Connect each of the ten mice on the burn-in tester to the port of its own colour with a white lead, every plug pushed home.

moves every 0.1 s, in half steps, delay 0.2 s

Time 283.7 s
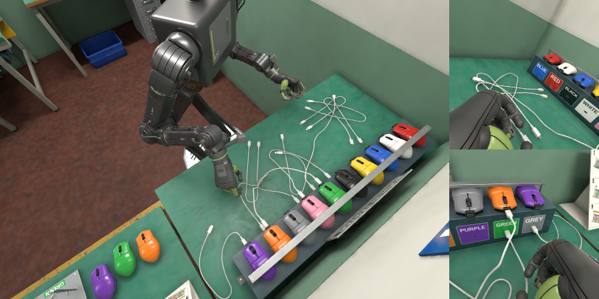C561 R506689319548588500501500400009t518530606i518565608m506544574r490540566l478539560e419677372 L568687414516547413402500482010t517471606i517435608m506457574r490460566l479461559e491682511

R531502568501434499500
R531506568501432499500
R531510568503432497500
R532512569504432498500
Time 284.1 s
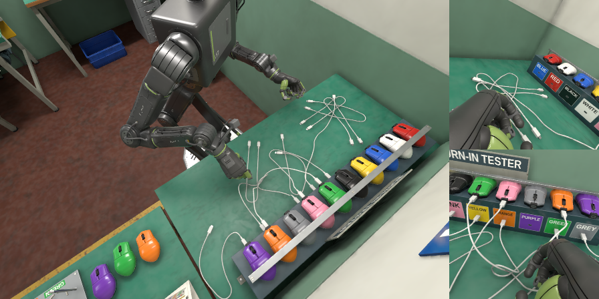C561 R512689336542588523549500413009t518530606i518565608m506544574r490540566l478539560e407668363 L568687414516547413402500482010t517471606i517435608m506457574r490460566l479461559e491682511

R535512569503434500500
R535512569501434499500
R535514569501432499500
R532522566501436499500
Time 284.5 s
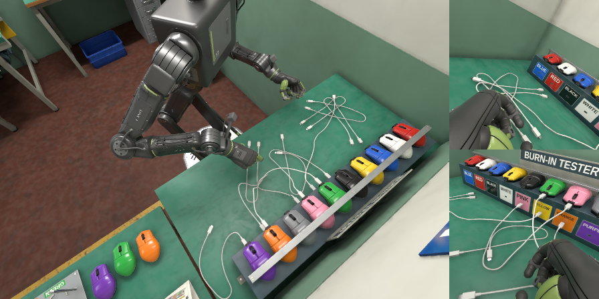C561 R517691350528587541582500443009t518530606i518565608m506544574r490540566l478539560e407658346 L568687414516547413402500482010t517471606i517435608m506457574r490460566l479461559e491682511

R525538550501450499500
R517550532500466500500
R511548515500484500500
R504538504
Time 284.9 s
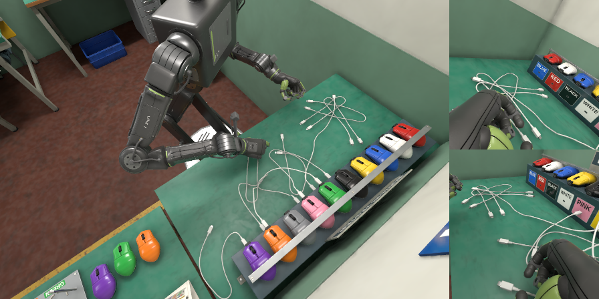C561 R523698365506587550599500488009t518530606i518565608m506544574r490540566l478539560e420654331 L568687414516547413402500481010t517471606i517435608m506457574r490460566l479461559e491682511

R500522500
hold
hold
hold
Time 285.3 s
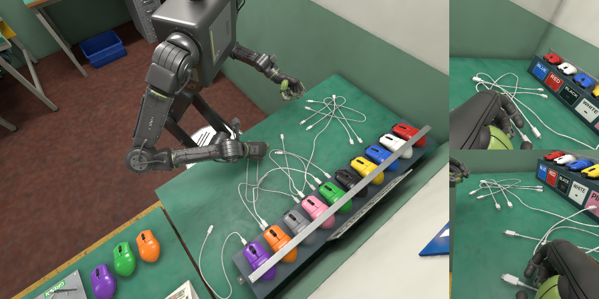C561 R523705367504587550600500492009t518530606i518565608m506544574r490540566l478539560e423657332 L568687414516547413402500482010t517471606i517435608m506457574r490460566l479461559e491682511

R501498501
hold
R504498501
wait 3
Re497514516
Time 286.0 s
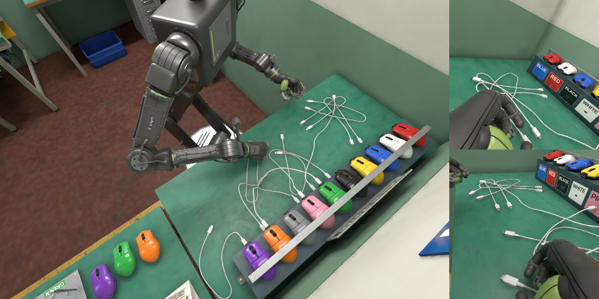C561 R524705366504587550600500492009t518530606i518565608m506544574r490540566l478539560e423658332 L568687414516547413402500482010t517471606i517435608m506457574r490460566l479461559e491682511

Re492536541
Re493550561
Re498554568
Re504552571
Re511550574
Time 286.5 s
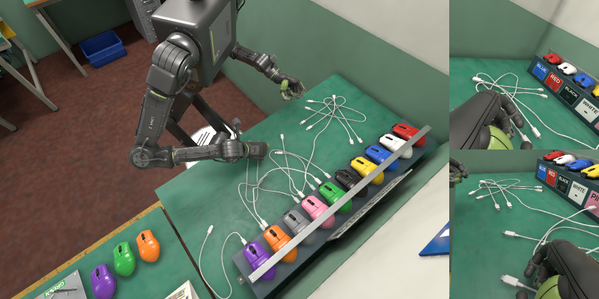C561 R524705366504586550600500492009t518530606i518565608m506544574r490540566l478539560e422664340 L568687414516547413402500482010t517471606i517435608m506457574r490460566l479461559e491682511

Re517548577
Re523544577
Re530540578
R501498501499498499500e535534577
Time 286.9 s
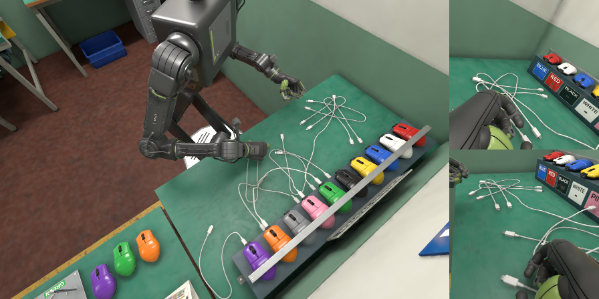C561 R524705366504587550600500492009t518530606i518565608m506544574r490540566l478539560e424675356 L568687414516547413402500482010t517471606i517435608m506457574r490460566l479461559e491682511

Re540530576
Re547526574
Re551522572
Re556516569
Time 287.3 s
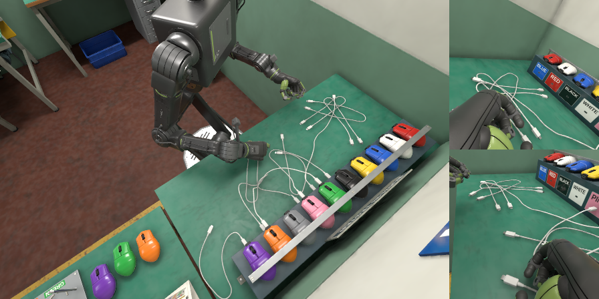C561 R524705366504587550600500493009t518530606i518565608m506544574r490540566l478539560e431683373 L568687414516547413402500482010t517471606i517435608m506457574r490460566l479461559e491682511

Re547510553
hold
hold
hold
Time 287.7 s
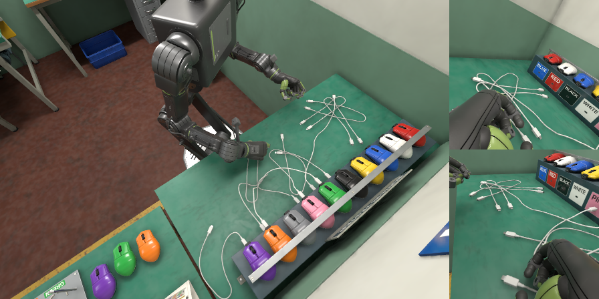C561 R524705367504587550600500492009t518530606i518565608m506544574r490540566l478539560e442687388 L568687414516547413402500482010t517471606i517435608m506457574r490460566l479461559e491683511

hold
R501500501t500498500i500501500
R508510509500502500500i500502500e492498500
R514522518501504501500e481496497
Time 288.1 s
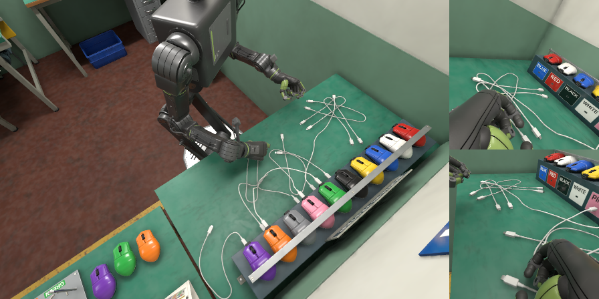C561 R524705366504587550600500493009t518530606i518565608m506544574r490540566l478539560e443687388 L568687414516547413402500482010t517471606i517435608m506457574r490460566l479461559e491683511

R514526518501504501500e477496490
R512526514500504500500e477496487
R506524508e479496487
R503520503e484496491
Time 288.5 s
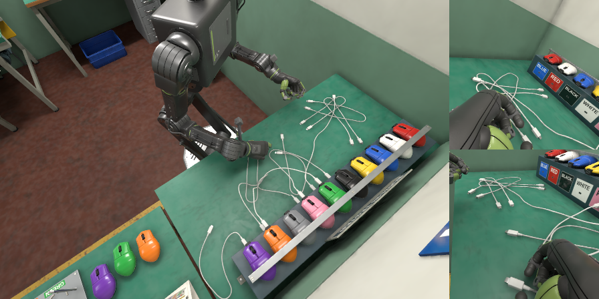C561 R526709369504587550600501491012t518528606i518566608m506544574r490540566l478539560e440686387 L568687414516547413402500482010t517471606i517435608m506457574r490460566l479461559e491682511

R501514501e491498495
Rt498504501i500495500
R499512504
Ri501495500
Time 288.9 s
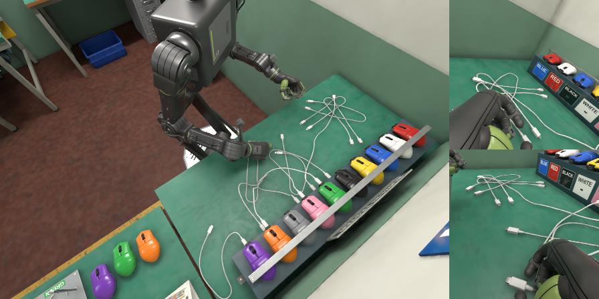C561 R527712370505587550599500490012t520528605i518567608m506544574r490540566l478539560e437685384 L568687414516547413402500482010t517471606i517435608m506457574r490460566l479461559e491682511

Rt498504500i501495500
Rt498504500i501495500
Rt498500500i500495500
Rt497499500i500495500
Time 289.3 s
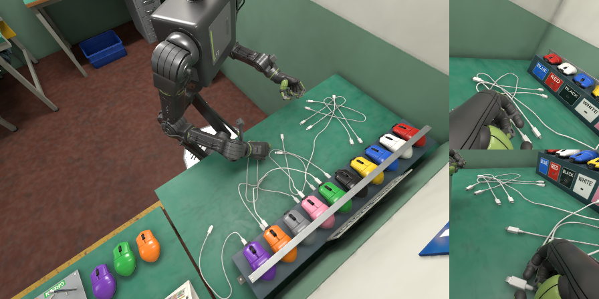C561 R527712370504587550599501490008t520530606i518561608m506544574r490540566l478539560e437685383 L568687414516547413402500482010t517471606i517435608m506457574r490460566l479461559e491682511

Ri500495500
Rt498499500i501495499
Rt498503500i500498499
Rt498508498i501495496m500500498r500500498l501501498
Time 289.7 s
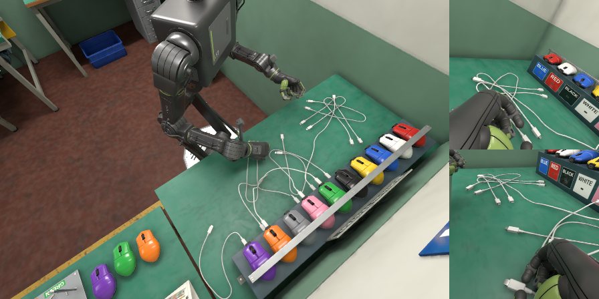C561 R527712370504587550599501490005t520529606i519556608m506544574r490540566l478539560e437686383 L568687414516547413402500482010t517471606i517435608m506457574r490460566l479461559e491682511

Rt499513495i502491493m500500497r500500497
Rt499514493i503487491m500500497l501501497
Rm500500497r500500497
Rm500500497r500500497l500500498
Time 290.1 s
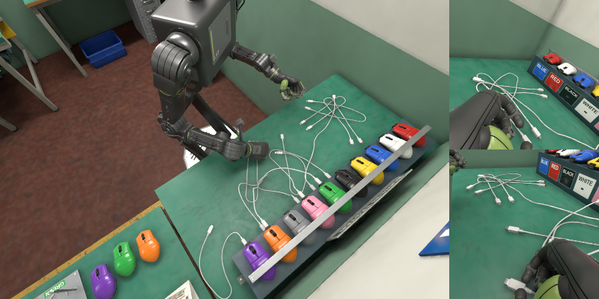C561 R527712370504587550599501490003t520532607i519555608m506544572r490540564l479540558e437685384 L568687414516547413402500482010t517471606i517435608m506457574r490460566l479461559e491682511

Ri503487492m500500497l500500498
Rm500500497r500500497l500500498
hold
Rm500500497r500501497l500501498
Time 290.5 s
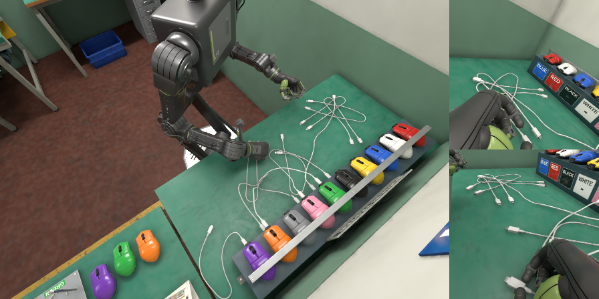C561 R527712370505587550599500490002t521532607i519556608m507544568r490540561l479540555e437685384 L568687414516547413402500482010t517471606i517435608m506457574r490460566l479461559e491682511

R500502503e494498497
R501492501m500500497r500501498l500501498e485496481
R504470501e482494460
R507446498t497508494i502489494m500501498r500501498l500501498e489492447
R512430495t497504496i502493496e510496450
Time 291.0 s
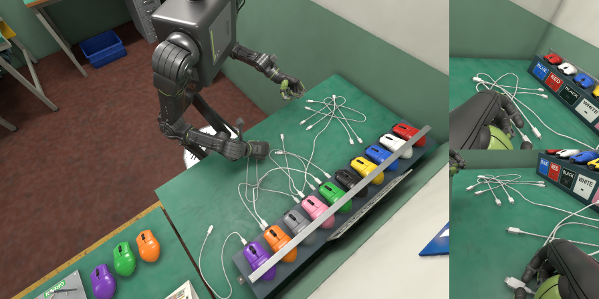C561 R527711370505587550599501490002t521533607i519556608m507544564r490541558l478541552e436685382 L568687414516547413402500482010t517471606i517435608m506457574r490460566l479461559e491682511

R524418492m500501499
R532412488r499501499
R536408487
R536408487
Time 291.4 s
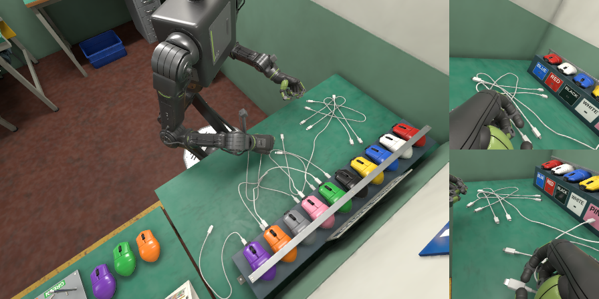C561 R531695369505587550599500489002t519533607i520556609m507545563r490542556l478542551e438684371 L568687414516547413402500482010t517471606i517435608m506457574r490460566l479461559e491682511

R535410488e582492453
R535410488t500503497e585484450
R535408488e571466424
R530418487e549454412
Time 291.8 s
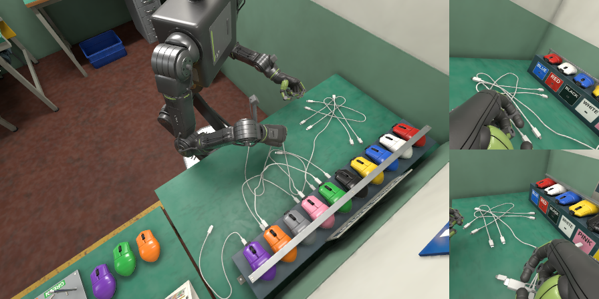C561 R537678366505587550599500489002t518533607i520556609m507545563r490543555l478542551e454684360 L568687414516547413402500482010t517471606i517435608m506457574r490460566l479461559e491682511

R523434489e534454426
R515458495e520468454
R506482500
hold
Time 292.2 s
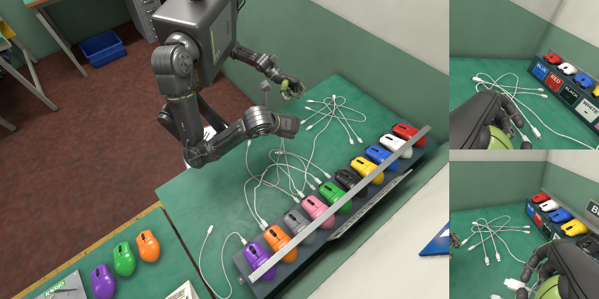C561 R544660364505587550599500489002t518533607i520556609m507545563r490543555l478542551e466675344 L568687414516547413402500482010t517471606i517435608m506457574r490460566l479461559e491682511

hold
hold
R499498501
hold
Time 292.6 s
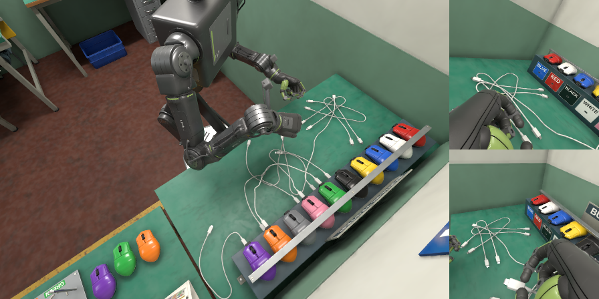C561 R545658364505586550599500489002t518533607i520556609m507545563r490543555l478542551e467673341 L568687414516547413402500482010t517471606i517435608m506457574r490460566l479461559e491682511

Rt501504497
hold
hold
hold
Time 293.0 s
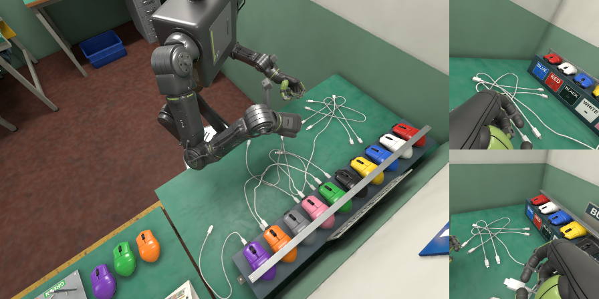C561 R545658364505586550599500489002t519533607i520556609m507545563r490543555l478542551e467673341 L568687414516547413402500482010t517471606i517435608m506457574r490460566l479461559e491682511

B501504500
B502515500
R500498506 B503530500
B505543500
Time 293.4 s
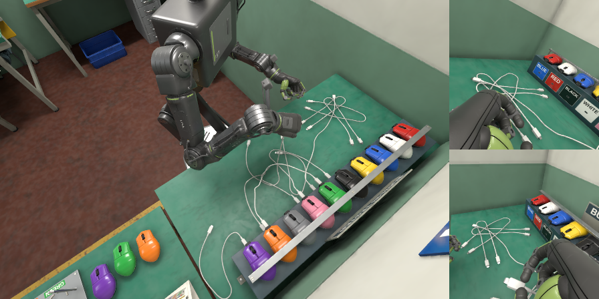C561 R545658364505586550599500489002t519533607i520556609m507545563r490543555l478542551e468673342 L569687415516547413402500482010t517471606i517435608m506457574r490460566l479461559e491682512

B506551500
B506555500
B506553500
R494500492 B506547500
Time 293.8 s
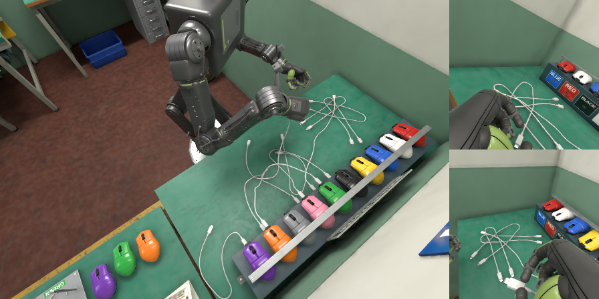C561 R556658382505587550599500490002t519533607i520556609m507545563r490543555l478542551e477673357 L579688433516547413402500481010t517471606i517435608m506457574r490460566l479461559e500682527

B504537500
B502524500
B501509500
hold
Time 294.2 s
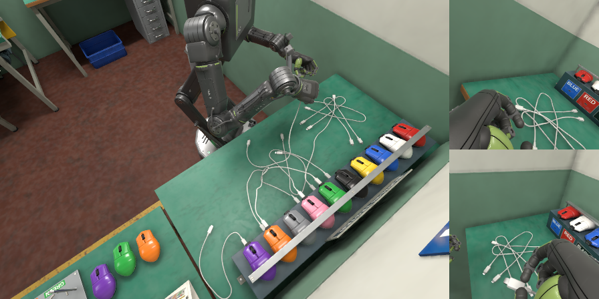C561 R566658399505587550599500489002t519533607i520556609m507545563r490543555l478542551e487673374 L589688449516546413402499482010t517471606i517435608m506457574r490460566l479461559e511682545

hold
hold
hold
hold
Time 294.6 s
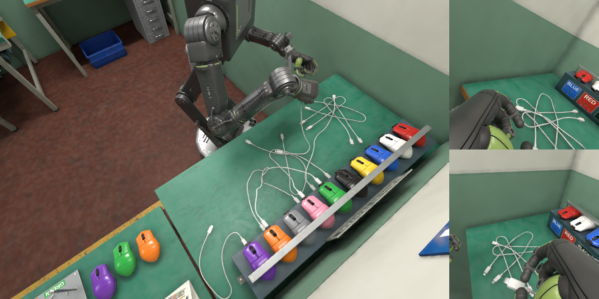C561 R565659398505586550599500489002t519533607i520556609m507545563r490543555l478542551e488673376 L589687448516547413402500482010t517471606i517435608m506457574r490460566l479461559e512683546

hold
hold
hold
hold
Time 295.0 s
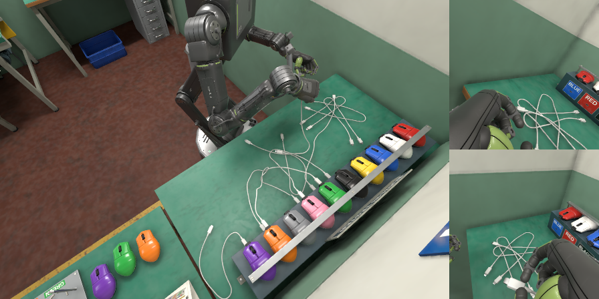C561 R566658399505587550599500489002t519533607i520556609m507545563r490543555l478542551e488673376 L589688449516547413402500482010t517471606i517435608m506457574r490460566l479461559e512682547

R489506482500516500500
R479516460500532500500
R471524439500548500500
R465530425500560500500
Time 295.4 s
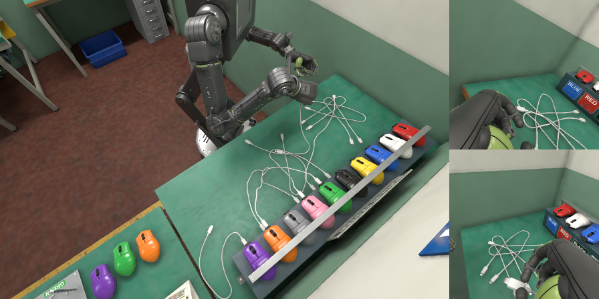C561 R565660396509586549598500481002t519533607i520556609m507545563r490543555l478542551e486674377 L589688449516547413402500482010t517471606i517435608m506457574r490460566l479461559e512682547

R460534421500566500500t502505496e429524544
R462534420500566500500t502506495i500491494e440524551
R462536420500566500500t502508495i501489494e452520554
R463536421499566501500t502509494i502488493
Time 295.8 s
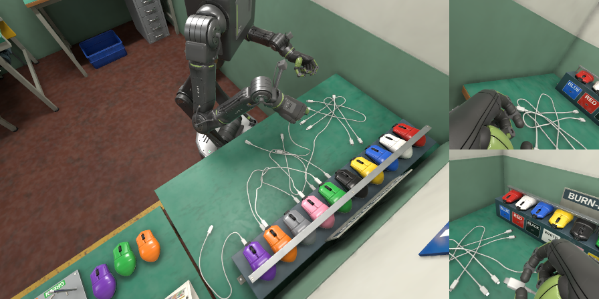C561 R558666379530586541580500440002t520533607i520556609m507545563r490543555l478542551e471678383 L589687449516547413402500482010t517471606i517435608m506457574r490460566l479461559e512682547

R464536420499566501500t500511493i502487492
R464534420499566499500t500512492i501486490
R464534420499566499500i503486491
R466536421499568501500
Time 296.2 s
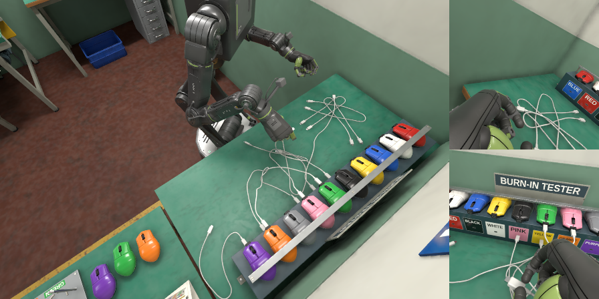C561 R550674360547586522542500409002t521533607i518556609m507545563r490543555l478542551e463682394 L589687449516547413402500482010t517471606i517435608m506457574r490460566l479461559e512682547

R466536421499568501500
R467536422500566500500e526506516
R469534421500566500500e522502496
R467534420499566501500e535502491
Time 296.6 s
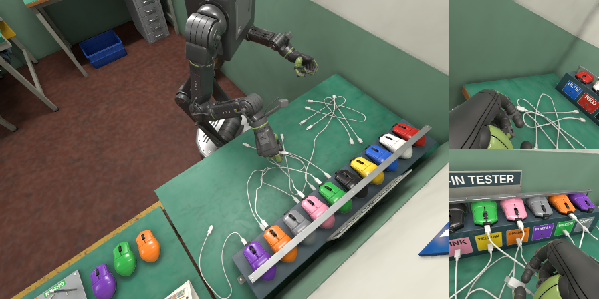C561 R542682342552585497493500400002t521533607i519556609m507545563r490543555l478542551e465685403 L589687449516547413402500482010t517471606i517435608m506457574r490460566l479461559e512683547

R467534420499566501500e536498478
R469536421499566499500e544496472
R473536422497564500500e557494476
R482538425499556501500e564490474
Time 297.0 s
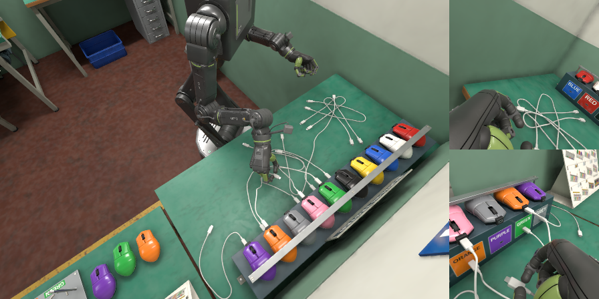C561 R534690323545585472447500415002t521533607i519556609m507545563r490543555l478542551e471685401 L589687449516547413402500482010t517471606i517435608m506457574r490460566l479461559e512682547

R496540435500538500500
R510540447500522500500t498514492i503483490
R515532462499510499500
R516522476
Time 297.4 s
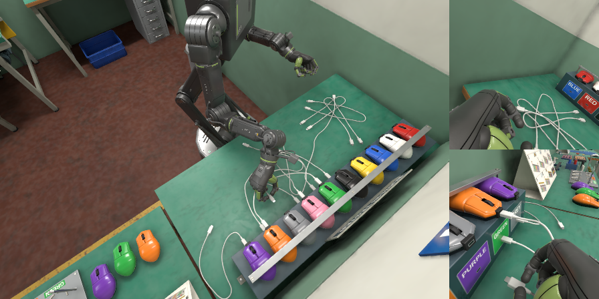C561 R531699306533585458421501439002t521533607i519556609m507545563r490543555l478542551e483683395 L589687449516547413402500482010t517471606i517435608m506457574r490460566l479461559e512682547

R509510490t498514493i503484490
R501500499499500501500t498509495i502488493
Rt498508496i502490494
R500498503500500500500
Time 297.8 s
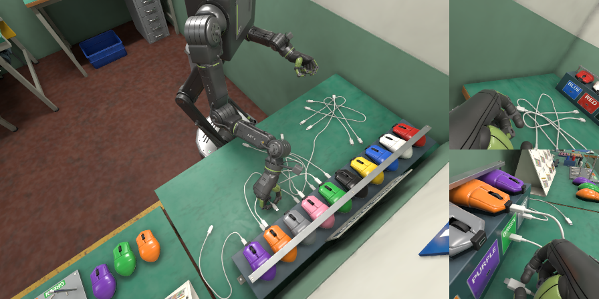C561 R534704301532584457419500442002t520533608i519555610m507545563r490543555l478542551e488682392 L589687449516547413402500482010t517471606i517435608m506457574r490460566l479461559e512682547

hold
hold
R504496520500486500500
R508494542501468501500
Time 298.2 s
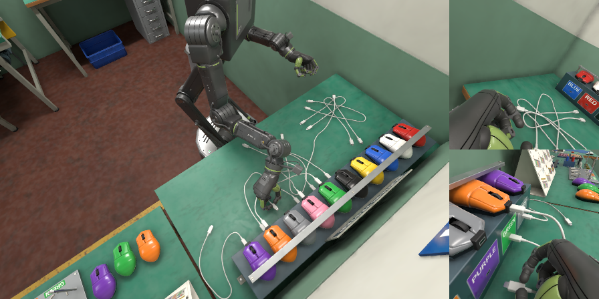C561 R534704302531584457419500442002t518533608i521555610m507545563r490543555l478542551e488682392 L589687449516547413402500482010t517471606i517435608m506457574r490460566l479461559e512682547

R511494563501452501500
R515492576501442501500e418512526
R517492580503438503500t500509495i500489493e412504518
R517498577503438503500e417496512
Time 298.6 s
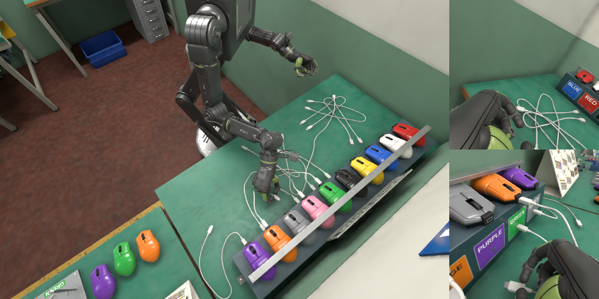C561 R536703310539585465433500426002t518533608i521555610m507545563r490543555l478542551e480684397 L589688449516547413402500482010t517471606i517435608m506457574r490460566l479461559e512682547

R515516559501452501500t500510494i500488492e434494511
R509532535501472501500t501512494i501486491
R504534517501488499500t501510494i501487492
R500528506t501508496i499490494
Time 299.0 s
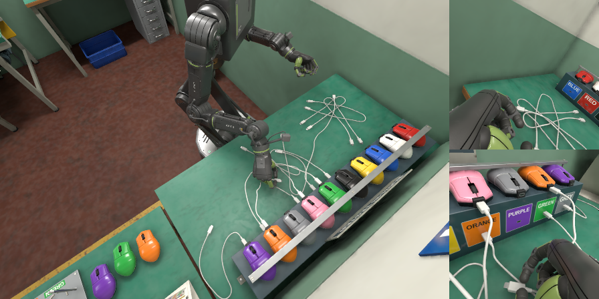C561 R540705327548587486472500404002t518533607i522555610m507545563r490543555l478542551e463684400 L589687449516547413402500482010t517471606i517435608m506457574r490460566l479461559e512683547

R500522500
R500514500i502489493
hold
Rt500510494i501488492
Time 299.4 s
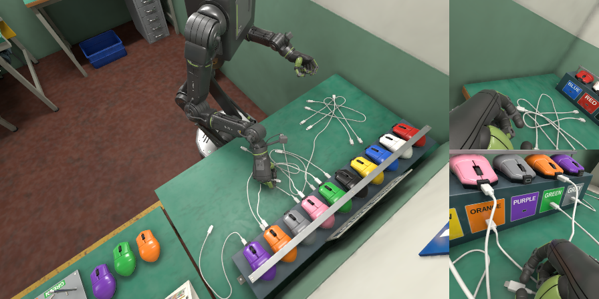C561 R540710328549586487475500403002t518533608i520555610m507545563r490543555l478542551e460684402 L589687449516547413402500482010t517471606i517435608m506457574r490460566l479461559e512683547

R501506501t500512493i503487492
Rt500514492i503486491
Rt500515491i503485490
hold
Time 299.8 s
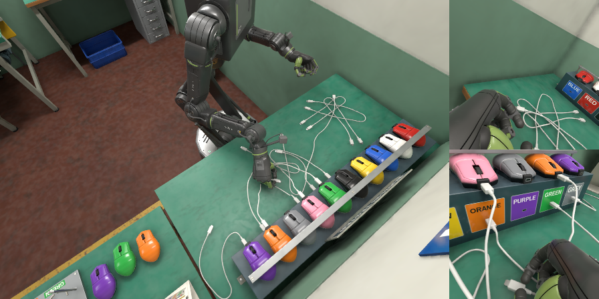C561 R540711328549586487475500403003t519532608i518555610m507545562r490543555l478542551e460684402 L589687449516547413402500482010t517471606i517435608m506457574r490460566l479461559e512683547

Rt500511493i502491493m500499503r500499502l501499502
Rt499503497i500502497m500498507r500498506l501497504
Rt499497499i499509498m500499507r501497507l500498506
Ri498510499m500500506r500499508l500499504
Rt498495500m500500506l500499503
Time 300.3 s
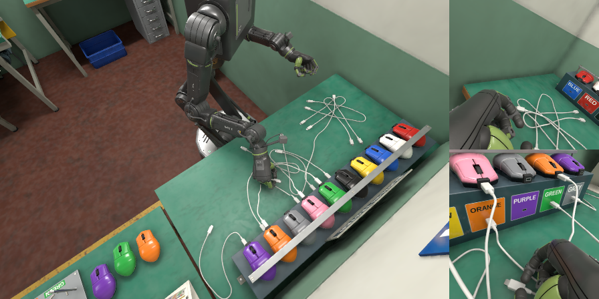C561 R540711328549586488475500403002t519533607i519556609m507544565r490541558l478541553e460684402 L589687449516547413402500482010t517471606i517435608m506457574r490460566l479461559e512683547

Rt498497499i499503500l501500504
Rr500500502l501500504
Rl501500505
Ri500499500l500500502
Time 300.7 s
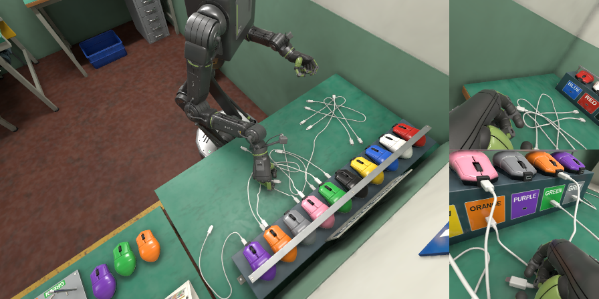C561 R540712328549586488475500403010t518529607i517565608m507543573r490540565l478539557e460684402 L589687449516547413402500482010t517471606i517435608m506457574r490460566l479461559e512683547

Rt501505499i501495498m500500498r500500498l500500498
Rt502510497i502491496m500500497r500500497
Rt502512496i502490495m500500497r500500497l501500497
Rt501507498i501494498m500500497r500500497l501500497
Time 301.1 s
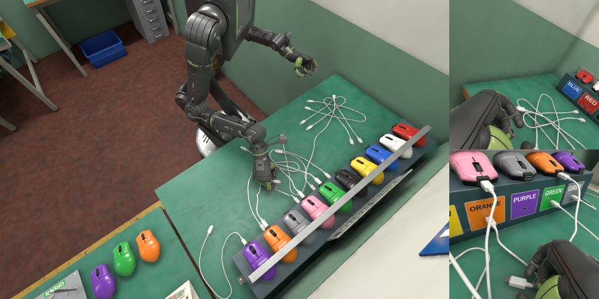C561 R540712328549586488475500403010t517529606i518564607m507543574r490540566l479539561e460684402 L589687449516547413402500482010t517471606i517435608m506457574r490460566l479461559e512683547

Rt500502500i500499501m500500497r500500497
R499496501t499497501i499503502m500500497r500500497l501500497
R499486501t499498501i499502502m500500497l500500498
R499470501500498500500i500501501m500501500r500501500l500501499
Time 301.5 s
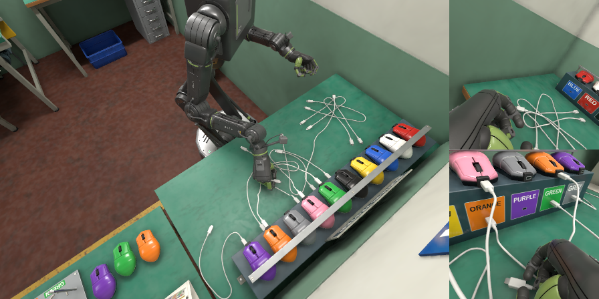C561 R540711328549586488475500403002t518534605i519559606m507543570r490540562l479539557e460684402 L589687449516547413402500482010t517471606i517435608m506457574r490460566l479461559e512683547

R496444507500494500500m500500502r500501502l500500501
R491434513500492500500t500497500i499503500m499500506r500499503
R487464515499492501500i499504500m499500506r500499503l500500502e475490491
R487500515500492500500r500500502l500500502
